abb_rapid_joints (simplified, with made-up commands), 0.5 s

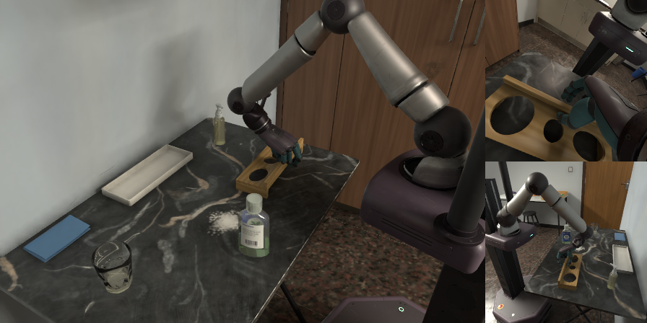R joints 0 53 19 86 -26 84 -162, 462 21 803, 5 -23 -97, -96 -28 2, 30, tips 15 24 124, 23 69 125, 6 69 125, -10 40 66, -22 39 59. Torso joints 627. Base. Camera -175 869 1483, 58 -60 -54, -72 -69 0
MoveAbsJ [0.3,53.3,19.3,86.4,-25.6,84.1,-162.2], v10, fine, tool0;
g_MoveTo 30.5;
Set_thumb [15.4,23.7,124.1];
Set_index [23.4,69.0,125.0];
Set_middle [5.9,69.2,125.0];
Set_ring [-9.9,40.3,66.4];
Set_little [-21.6,39.2,59.3];
Set_torso [627.0];
Set_base [0.0,0.0,0.0];

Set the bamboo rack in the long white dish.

MoveAbsJ [0.2,54.1,19.2,86.3,-25.8,83.4,-162.0], v10, fine, tool0;
g_MoveTo 18.9;
Set_thumb [14.6,27.3,124.0];
Set_index [23.4,61.2,125.0];
Set_middle [5.9,61.4,125.0];
Set_ring [-10.0,40.3,65.6];
Set_little [-21.5,38.7,59.7];
Set_base [-0.1,0.0,0.0];
